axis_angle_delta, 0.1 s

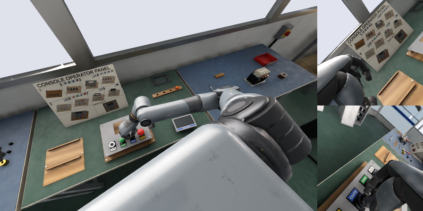R 363 -18 93, 0 1 -100, 4 100 1, 3, tips 17 37 122, 24 57 124, 6 54 124, -13 42 57. L 420 393 291, 0 0 -100, -91 42 0, 19, tips 18 -21 108, 26 -70 109, 6 -44 75, -13 -40 67. Base. Head -33 57. Camera 109 -37 716, 45 -29 -84, -54 -84 0

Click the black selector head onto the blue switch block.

right position: -0.1 -0.1 -0.5; rotation: -0.67 0.74 0.00 0.1; gripper: 0.0; thumb: 0.3 2.7 -1.3; index: -0.1 -1.6 -0.7; middle: 0.0 -1.6 -0.9; ring: 0.0 -0.1 0.0
left position: 0.0 0.0 0.0; gripper: 1.9; thumb: 0.1 0.0 0.0; index: 0.0 0.0 0.0; middle: 0.0 0.0 0.0; ring: 0.0 0.0 0.0
base: 0.0 0.0 0.0
head: 0.1 0.0
